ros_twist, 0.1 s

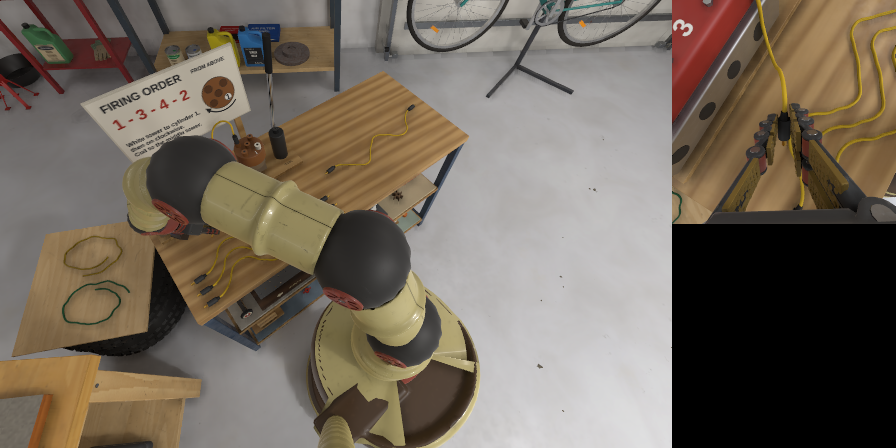R 635 173 89, 22 -37 -90, -84 -54 1, 15. Base. Camera 30 154 960, 37 -30 -88, -62 -79 1

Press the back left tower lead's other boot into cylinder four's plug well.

twist: {linear: {x: 0.052, y: -0.059, z: 0.116}, angular: {x: -0.80, y: -0.42, z: 0.57}}
gripper: {position: 0.000}
cmd_vel: {linear: {x: 0.000, y: 0.000}, angular: {z: 0.00}}
